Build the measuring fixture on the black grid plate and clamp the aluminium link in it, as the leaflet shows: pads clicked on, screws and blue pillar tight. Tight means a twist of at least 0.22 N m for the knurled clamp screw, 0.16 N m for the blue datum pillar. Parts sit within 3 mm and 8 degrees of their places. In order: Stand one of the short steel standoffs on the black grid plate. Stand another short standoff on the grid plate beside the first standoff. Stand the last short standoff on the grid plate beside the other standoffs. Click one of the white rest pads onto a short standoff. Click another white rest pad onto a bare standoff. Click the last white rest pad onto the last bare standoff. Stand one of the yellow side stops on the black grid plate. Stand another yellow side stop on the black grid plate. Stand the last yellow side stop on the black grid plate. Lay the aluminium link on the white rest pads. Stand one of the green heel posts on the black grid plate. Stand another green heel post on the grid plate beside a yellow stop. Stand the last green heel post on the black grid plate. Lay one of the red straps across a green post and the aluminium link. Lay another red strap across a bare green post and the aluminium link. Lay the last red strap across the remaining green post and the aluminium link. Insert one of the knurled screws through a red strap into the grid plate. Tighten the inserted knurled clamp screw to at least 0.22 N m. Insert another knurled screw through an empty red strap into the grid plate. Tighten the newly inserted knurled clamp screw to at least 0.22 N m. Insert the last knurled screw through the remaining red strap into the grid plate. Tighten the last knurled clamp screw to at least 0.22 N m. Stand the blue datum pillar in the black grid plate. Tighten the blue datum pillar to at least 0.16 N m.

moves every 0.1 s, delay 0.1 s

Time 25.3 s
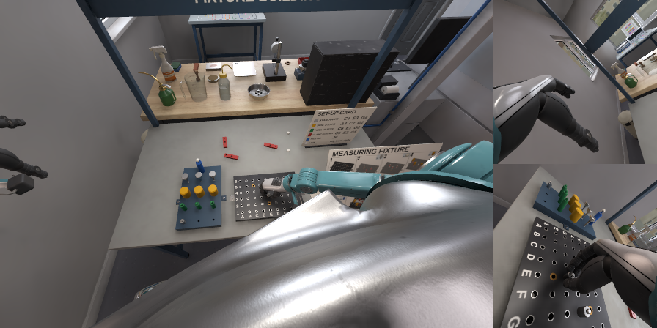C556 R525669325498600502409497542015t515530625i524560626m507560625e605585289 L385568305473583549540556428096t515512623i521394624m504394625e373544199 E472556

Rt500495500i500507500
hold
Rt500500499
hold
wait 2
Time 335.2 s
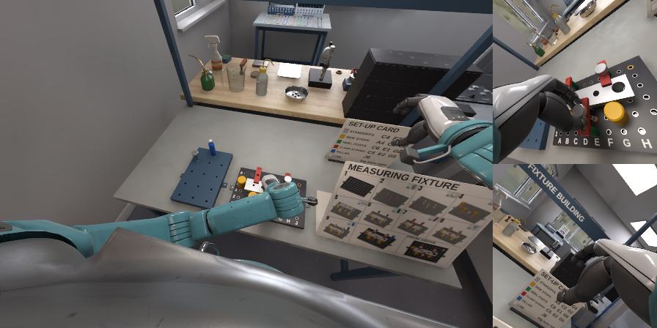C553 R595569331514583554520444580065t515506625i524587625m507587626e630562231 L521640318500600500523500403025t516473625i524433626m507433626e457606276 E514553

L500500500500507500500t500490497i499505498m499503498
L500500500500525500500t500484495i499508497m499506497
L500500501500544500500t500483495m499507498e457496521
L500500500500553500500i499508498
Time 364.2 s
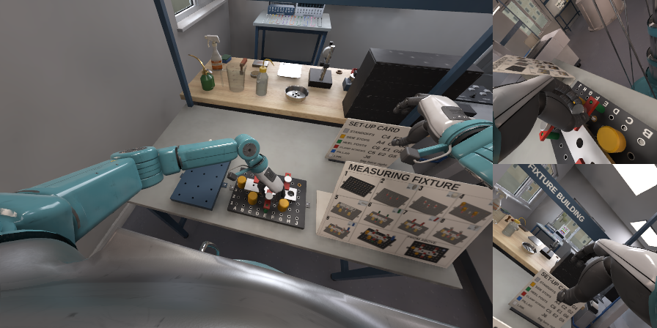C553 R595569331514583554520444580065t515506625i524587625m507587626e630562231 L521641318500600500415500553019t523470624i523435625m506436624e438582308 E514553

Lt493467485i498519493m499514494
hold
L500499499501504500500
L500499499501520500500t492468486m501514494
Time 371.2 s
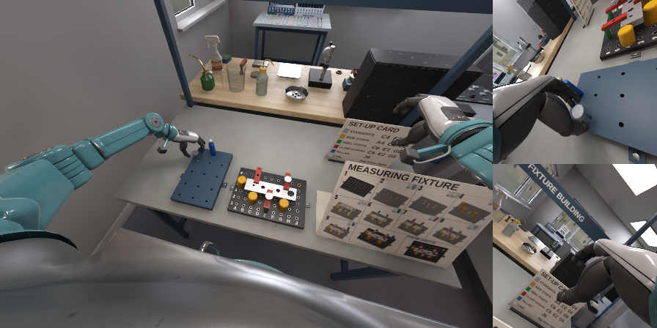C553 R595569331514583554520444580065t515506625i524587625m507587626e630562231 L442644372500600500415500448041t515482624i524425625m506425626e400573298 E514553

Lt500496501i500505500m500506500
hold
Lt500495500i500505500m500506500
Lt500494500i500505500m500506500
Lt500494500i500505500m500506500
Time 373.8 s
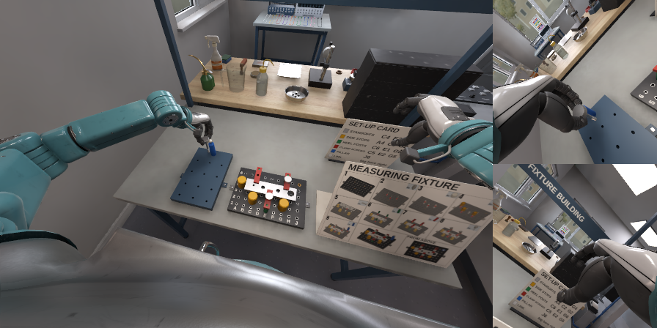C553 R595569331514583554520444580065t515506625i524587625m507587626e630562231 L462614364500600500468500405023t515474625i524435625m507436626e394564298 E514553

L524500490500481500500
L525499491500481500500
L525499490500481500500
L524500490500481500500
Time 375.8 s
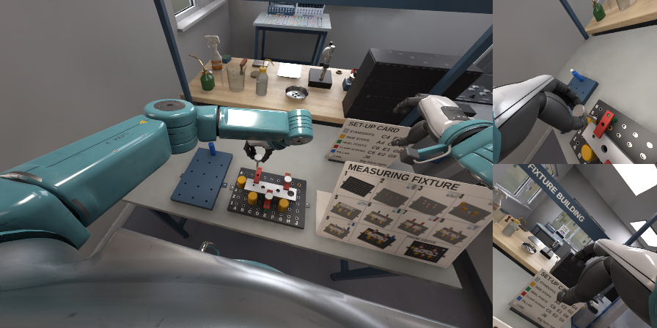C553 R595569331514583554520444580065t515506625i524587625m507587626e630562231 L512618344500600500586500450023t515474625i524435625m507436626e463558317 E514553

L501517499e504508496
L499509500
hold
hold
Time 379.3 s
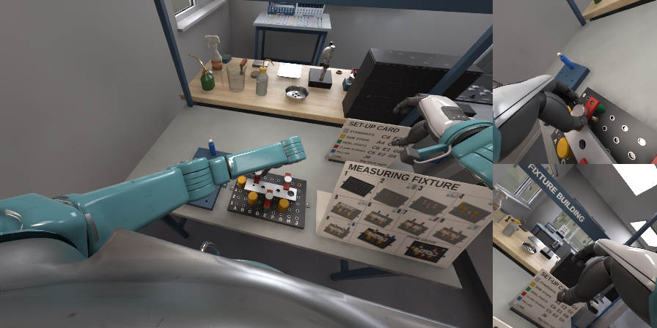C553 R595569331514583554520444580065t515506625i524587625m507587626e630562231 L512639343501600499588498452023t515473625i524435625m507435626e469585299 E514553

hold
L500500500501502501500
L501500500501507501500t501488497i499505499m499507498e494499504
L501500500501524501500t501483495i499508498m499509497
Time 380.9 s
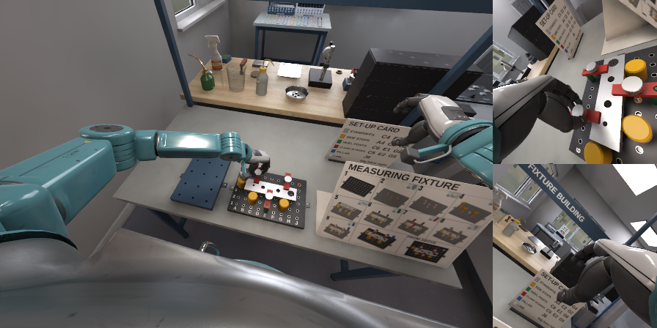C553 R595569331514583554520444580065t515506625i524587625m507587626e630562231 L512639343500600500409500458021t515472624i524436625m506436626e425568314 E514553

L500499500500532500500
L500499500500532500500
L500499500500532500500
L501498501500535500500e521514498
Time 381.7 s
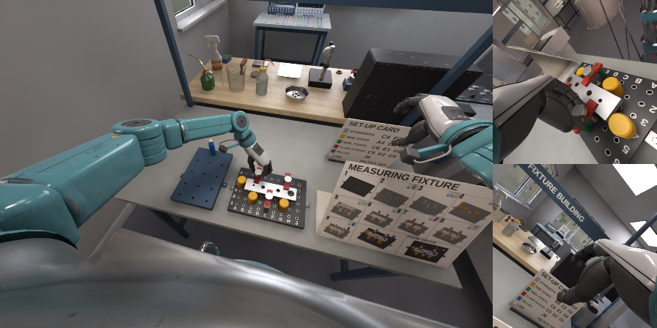C553 R595569331514583554520444580065t515506625i524587625m507587626e630562231 L512640343500600500423500563022t516472624i524435625m506436626e448569316 E514553

L501497500500530500500
L501497499500513501500
hold
hold
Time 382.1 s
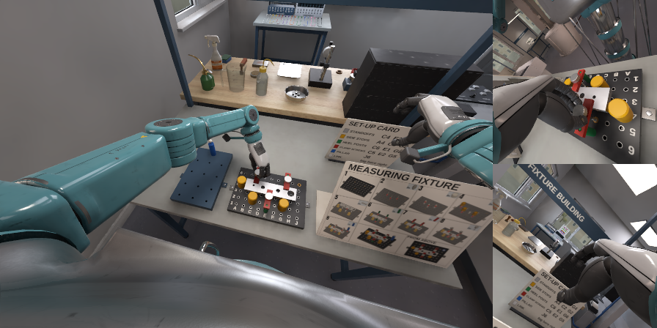C553 R595569331514583554520444580065t515506625i524587625m507587626e630562231 L512639343500600500442501581022t516472624i524436625m506436626e460567314 E514553

Lt499485496m500508497
L500498500500496500500t499493499i499503500m500503499
L500499500501481500500t500501500i500499500m500499500
L500499500501466500500
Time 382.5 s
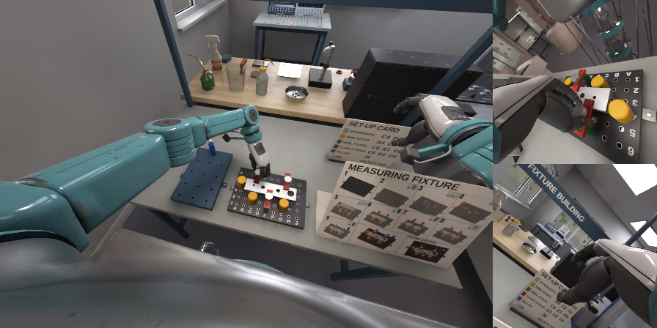C553 R595569331514583554520444580065t515506625i524587625m507587626e630562231 L512639343500600500433500574024t516474625i524435626m506436626e454568315 E514553

L499499500500457500500t501501500i500498500m500498500e442504502
L499500501500453500500t501501500i500498500m500498500
L499502500500453500500t501503500i500496500m500496500
L499502499500457499500t500502500i500496500m500495500
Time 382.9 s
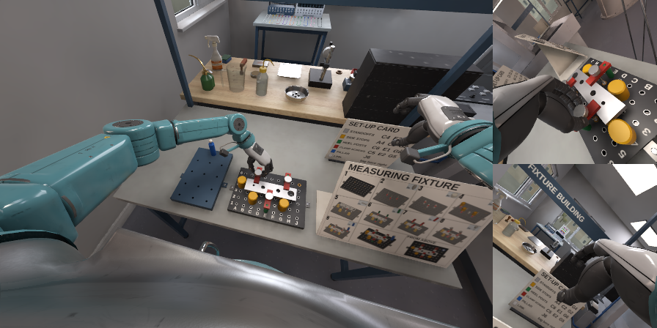C553 R595569331514583555520444580065t515506625i524587625m507587626e630562231 L513639344499600501404499527028t516476625i524433626m506433626e437569315 E514553

L499501499500462499500t499501500
L500500499500465499500
L501500499500465499500i499500500m500500499
L501500500500464499500
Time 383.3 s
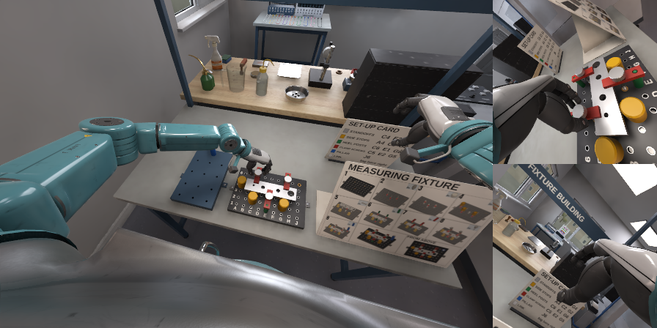C553 R595569331514583554520444580065t515506625i524587625m507587626e630562231 L513639343499600500406499466033t516477625i524429626m506429626e425568314 E514553

L500501501500463500500
L500501501500457500500
L500500501500449500500
L500500501501444500500
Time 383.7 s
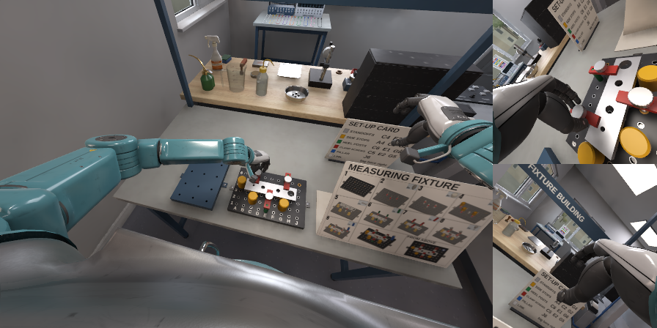C553 R595569331514583554520444580065t515506625i524587625m507587626e630562231 L513639343500600499443499418033t515477625i523429626m506430625e428579308 E514553

L500500501501443501500
L500501500501443501500e548521488
L500501500500443501500
L500501499500444501500
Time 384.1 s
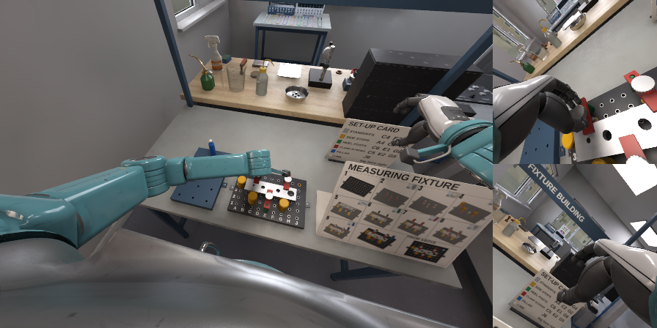C553 R595569331514583554520444580065t515506625i524587625m507587626e630562231 L513639344501600500522500403033t515477625i523429626m506429625e446588303 E514553

L500501498500445501500e556503487
L500501498500462502500
L500500499500484502500
L500501499
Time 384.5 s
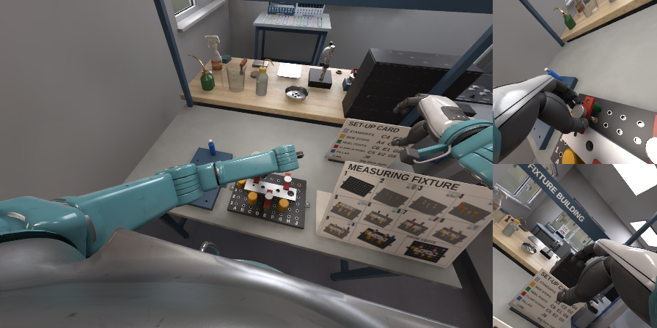C553 R595569331514583554520444580065t515506625i524587625m507587626e630562231 L512640343500600500569500428033t515477625i523429626m506429625e461588299 E514553

hold
Lt500497500i500502500m500501500
L500500500t500493500i500506500m500505500
hold
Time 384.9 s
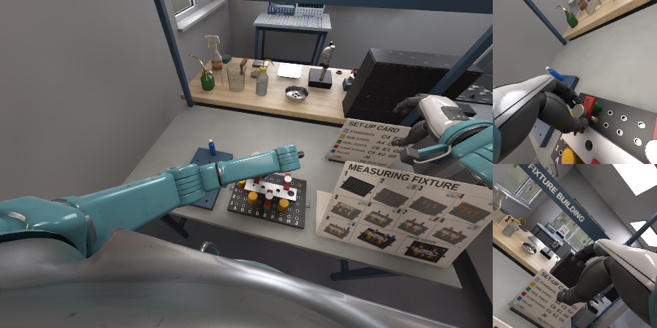C553 R595569331514583554520444580065t515506625i524587625m507587626e630562231 L513640343500600500569500428028t516474625i523432626m506431625e462588299 E514553

L500500500500501500500t500494500i500506500m500505500
L500500500500502500500t500497499i500502499m501500500
L500500500500503500500t500491497i500504498m500503498
L500500500500505500500t501485496i499507498m500506498
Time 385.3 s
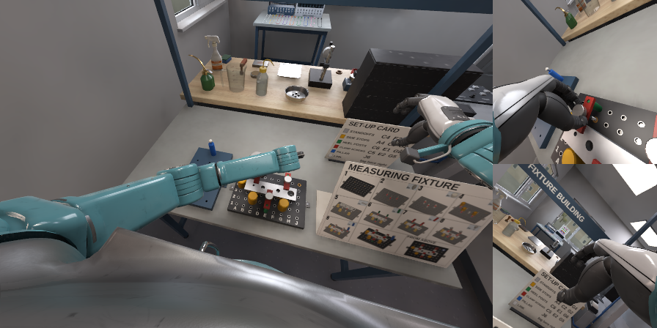C553 R595569331514583554520444580065t515506625i524587625m507587626e630562231 L513640343500600500568500427024t516473625i524434626m506433626e462588300 E514553

L500500501500521500500t501483495i499509498m500507498
L500500501500541500500
L499500501499552500500t501483495m500507497e447494514
L499500501499555500500
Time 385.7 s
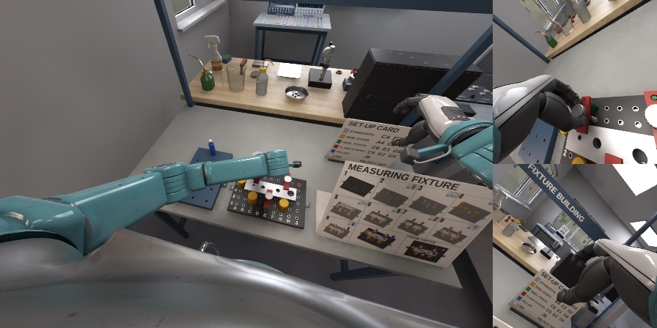C553 R595569331514583555520444580065t515506625i524587625m507587626e631562231 L513640343500600500524500403022t515472625i524435625m506434625e447588303 E514553

L500500501499556500500
L500500501500556499500e454477512
L500500500500556499500
L500500500499556499500
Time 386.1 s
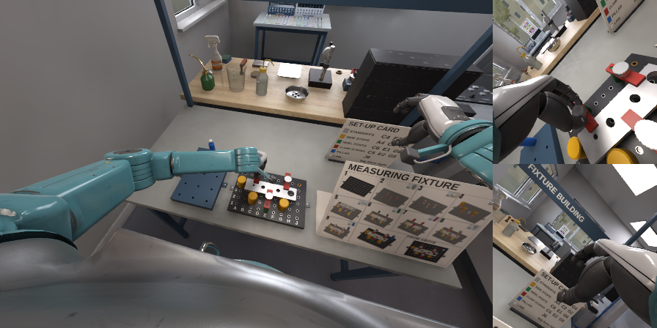C553 R595569331514583555520444580065t515506625i524587625m507587626e631562231 L513640343499600500447500415022t516472625i524436625m506435625e429580308 E514553

L500500500499550499500e485467517
L500500500499541499500
L500500500499536500500
L500500501500534500500
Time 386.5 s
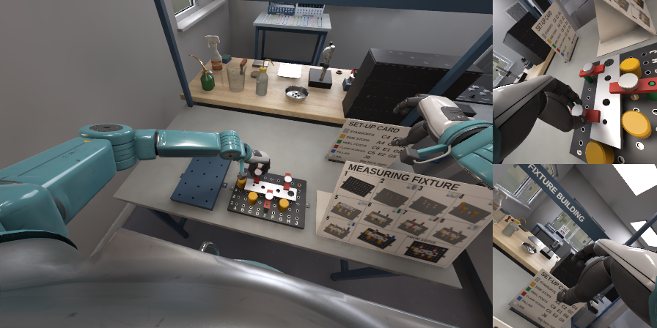C553 R595569331514583554520444580065t515506625i524587625m507587626e630562231 L512640343499600500407499464022t515472625i524436625m506434625e425567314 E514553

L500500501500533500500
L500500501500532500500
L501500501500535500500
L501500501500543500500
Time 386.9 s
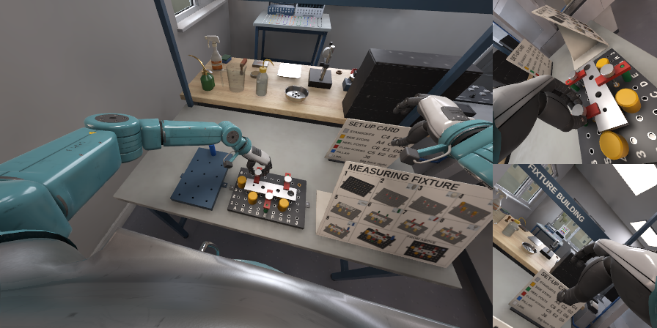C553 R595569331514583554520444580065t515506625i524587625m507587626e630562231 L512640343499600501401499512022t516472625i524435625m506434625e431567316 E514553

L501500500499549500500
L501500500499547500500
L501500500500543500500
L501500499500535500500
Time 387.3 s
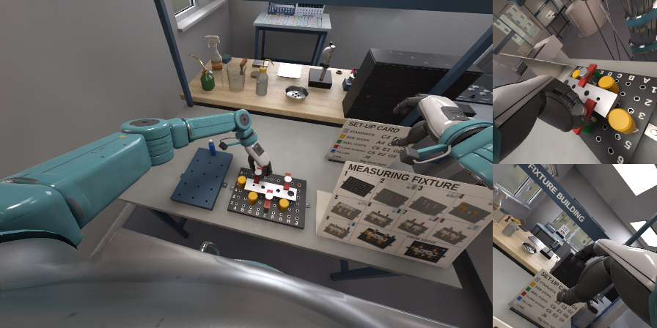C553 R595569331514583554520444580065t515506625i524587625m507587626e630562231 L512640344500600500429500571022t517471625i524435626m506434625e452568316 E514553

L501499499500520500500
hold
L501499499500501501500
hold
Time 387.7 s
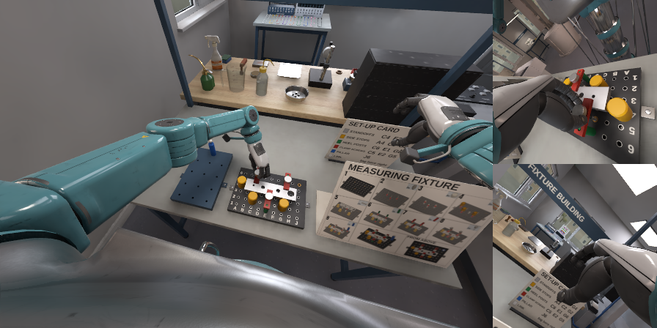C553 R595569331514583554520444580065t515506625i524587625m507587626e631562231 L512640343501600500442500582022t517471625i524435626m506435625e461567314 E514553

hold
L501500499500499501500t500490497i499505498m500503499
L501500499500495500500t500498500i500501500m500501500
L500500500500482500500t500501500i500499500m500499500
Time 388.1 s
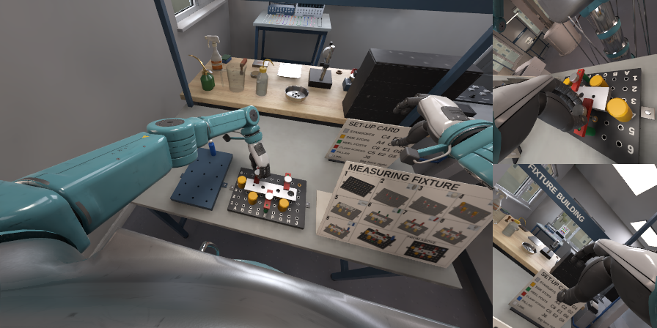C553 R595569331514583554520444580065t515506625i524587625m507587626e630562231 L512640343500600500440500580023t517473625i525435625m506434625e459567315 E514553

L500500500500467500500t500501500i500498500m500498500e448504506
L499500500500459500500t500501500i500498500m500497500
L499501499500455500500t500501500i500498500m500497500
L499501499500453500500t501503500i500496500m500497500
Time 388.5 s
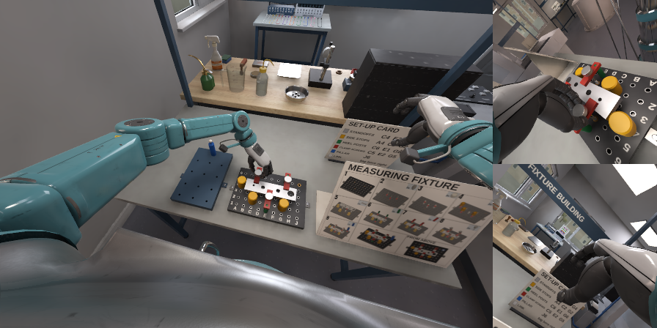C553 R595569331514583555520444580065t515506625i524587625m507587626e631562231 L512640344499600501407499537028t516475625i525432626m506431625e438569316 E514553

L500500499500457499500t500503500m500499500e466491500
L500499499500463499500
L500500500500467499500i499500500m500500501e484495499
L500500499499467499500t499500500i499500500
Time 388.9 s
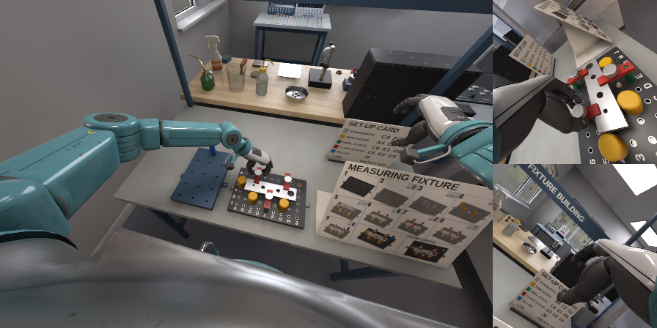C553 R595569331514583554520444580065t515506625i524587625m507587626e630562231 L512640343499600501402499482033t516477625i525429626m506430625e427565315 E514553

L500500499499466499500m500499500
L501500500500465500500
L500501501501460500500
L500500501501452500500
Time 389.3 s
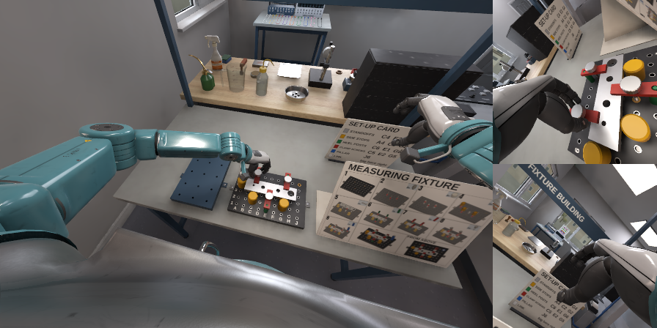C553 R595569331514583554520444580065t515506625i524587625m507587626e630562231 L512640343500600499424499435033t516477625i524429626m506429625e425573311 E514553

L500499501501446500500
L501499501501444500500e535526489
L500500501501443501500
L500501500500443501500
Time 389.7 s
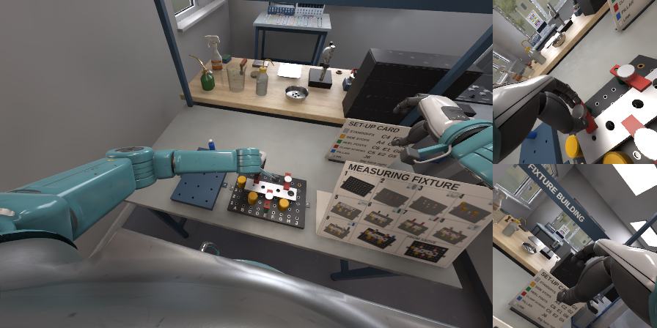C553 R595569331514583554520444580065t515506625i524587625m507587626e630562231 L512640344501600500493500400033t516477625i524429626m506429625e438584306 E514553

L500501499500443501500e554513487
L500500499500444501500
L500500499500454502500
L500501498500475502500
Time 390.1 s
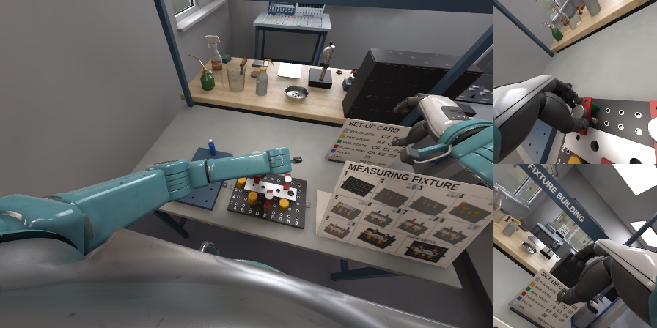C553 R595569331514583554520444580065t515506625i524587625m507587626e630562231 L512640344501600500565500424033t516477625i524429626m506429625e459588301 E514553

hold
hold
hold
L501500500499501500500t500493499i500506500m500505500
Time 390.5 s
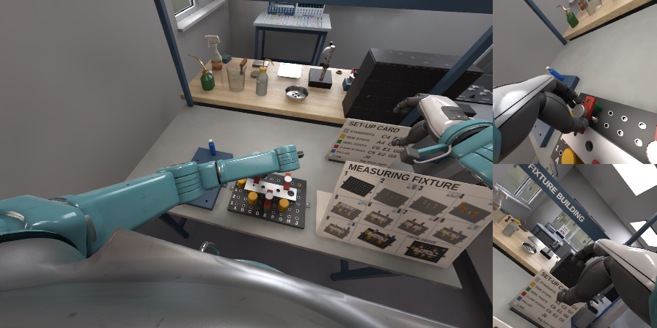C553 R595569331514583554520444580065t515506625i524587625m507587626e631562231 L512640343500600500570501428033t516477625i524429626m506429625e462588300 E514553

hold
L500500500500501500500i500506500m500505500
L499500500500502500500t499500500i500501500m499500500
L499500500500503500500t500494499i499503499m500502499
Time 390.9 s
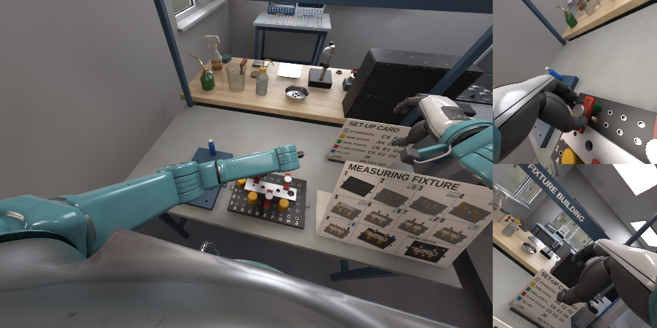C553 R595569331514583554520444580065t515506625i524587625m507587626e630562231 L513640343500600500569500427025t515473625i524434626m506433625e461588300 E514553

L500500500500507500500t501488497i499506498m500505498
L500500500500525500500t501483495i499508497m500507497e475499508
L500500500500544500500m500506498
L499500501500553500500i499508498m500507498
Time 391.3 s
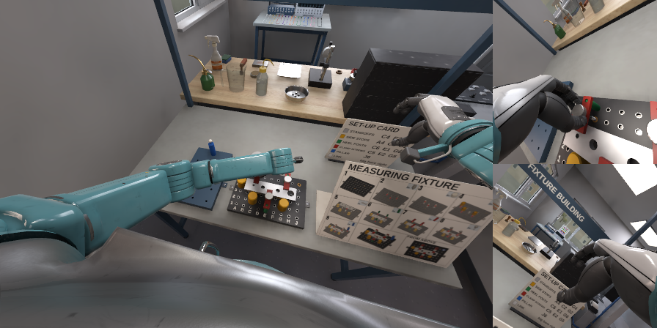C553 R595569331514583554520444580065t515506625i524587625m507587626e630562231 L512640343500600500539500408022t516472624i524435625m506434625e451587303 E514553

L499500501500555500500e447486513
L500500501499556500500m500506498
L500500500499556499500e456476512
L500500500499556499500
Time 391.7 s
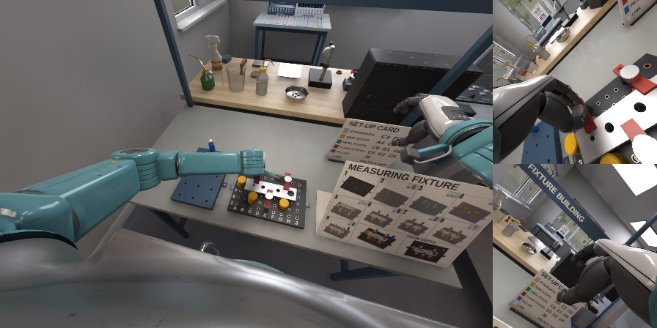C553 R595569331514583555520444580065t515506625i524587625m507587626e630562231 L512640343499600500461500408022t516472624i524435625m506435625e431580308 E514553

L500501500499555499500
L500501500499547499500e489467516
L500500500500538499500
L500500500499534500500
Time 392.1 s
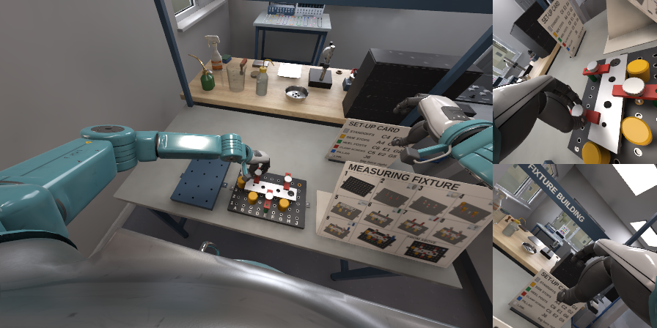C553 R595569331514583554520444580065t515506625i524587625m507587626e630562231 L512640343500600500411500454022t516472624i524435625m506435625e425567314 E514553

L500500501499532500500
L500500501500531500500
L500500501500531500500
L501500501500532500500e516517496
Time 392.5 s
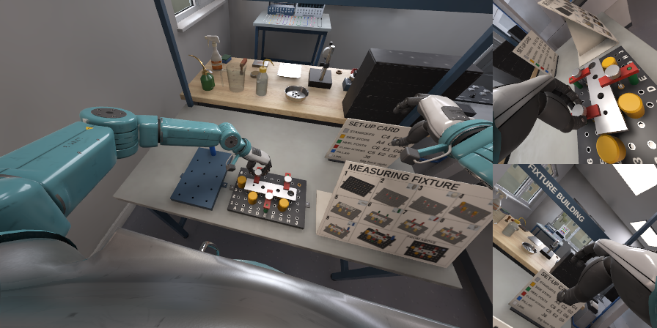C553 R595569331514583555520444580065t515506625i524587625m507587626e630562231 L512640343499600500400499492022t516472624i524435625m506435625e428563317 E514553

L500500501500540500500
L500500500500548500500
L501500500499548500500
L501500500499543500500
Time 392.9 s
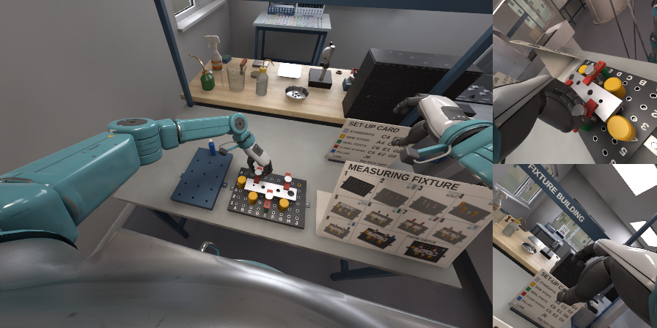C553 R595569331514583554520444580065t515506625i524587625m507587626e630562231 L512640344500600501414500550022t517472624i524435625m506435625e439568316 E514553

L501500500500537500500
L501500499500523501500
Lt498485496
hold
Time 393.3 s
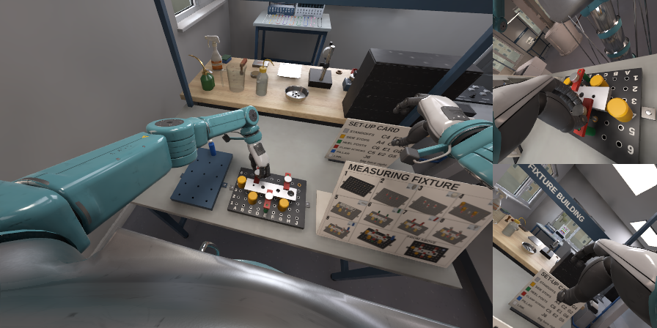C553 R595569331514583554520444580065t515506625i524587625m507587626e630562231 L512640344500600500442500582022t517472624i524435625m506435625e461567314 E514553

hold
L500500499500499500500t499489498i499506499m500504499
L501500499500496500500t500497500i500501500m500501500
L500500500500482500500t501500500i500499500m500499500
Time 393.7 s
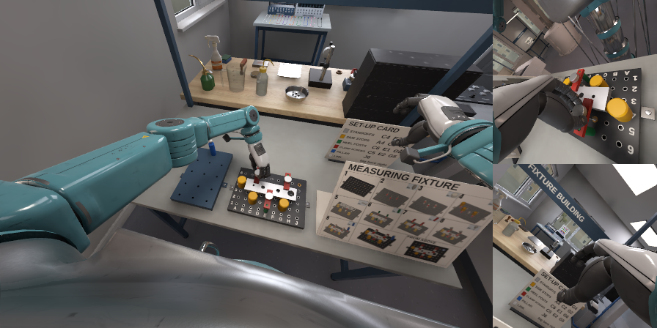C553 R595569331514583554520444580065t515506625i524587625m507587626e630562231 L512640343500600500441500581022t516472624i524435626m506435625e461567314 E514553

L500501500500467500500t501501500i500498500m500499500
L499501500500458500500t500501500i500498500m500498500e443504503
L499500500500454500500t501501500i500498500m500497500
L499500499500453500500t501502499i500497499m500497499
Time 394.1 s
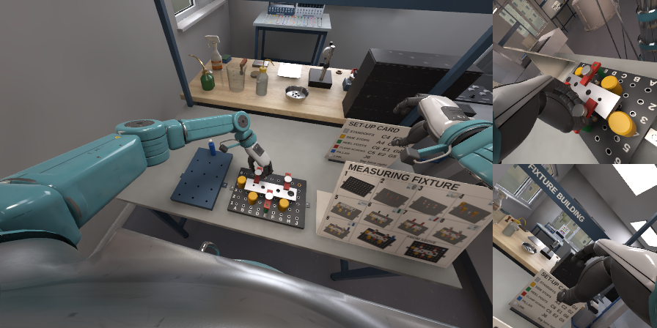C553 R595569331514583555520444580065t515506625i524587625m507587626e631562231 L512640344499600501410499545027t516475625i524432626m506433625e443569316 E514553

L500500499500458499500i500498500m500498500
L500500500500464499500t499502500i500498500
L500500500500467499500m500499501
L500500499499466499500t498501500
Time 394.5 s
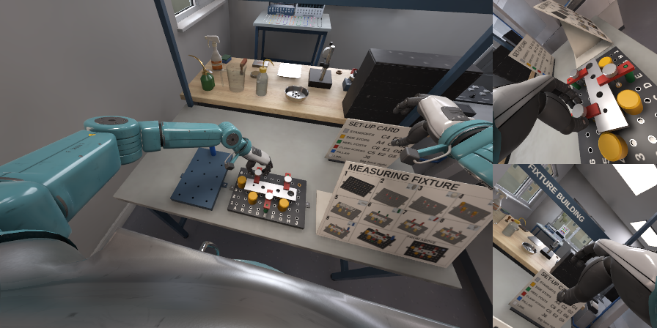C553 R595569331514583554520444580065t515506625i524587625m507587626e630562231 L512640344499600501401499488032t517477624i524430625m506430625e429567315 E514553

L500500499499465499500
L500500500500465500500
L500500501501461500500
L501500501501453500500
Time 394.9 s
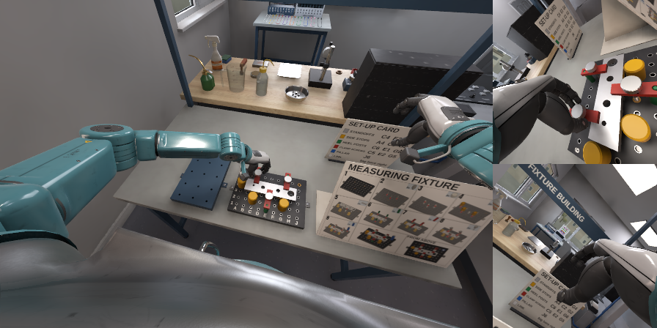C553 R595569331514583554520444580065t515506625i524587625m507587626e630562231 L512640343499600499419499441033t515477624i524429625m506430625e425570313 E514553

L501500501501446500500
L500500501501443500500e535527488
L500500501501443501500
L500500500500443501500
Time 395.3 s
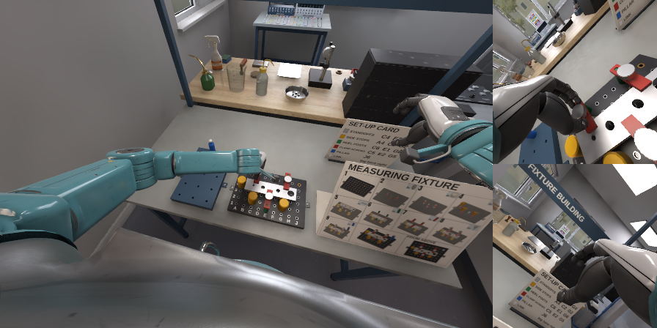C553 R595569331514583554520444580065t515506625i524587625m507587626e630562231 L512640344501600500493500400033t515477624i524429625m506430625e438584306 E514553

L500501499500443501500e554513487
L500501499500444501500
L500500499500454502500
L500500498500475502500
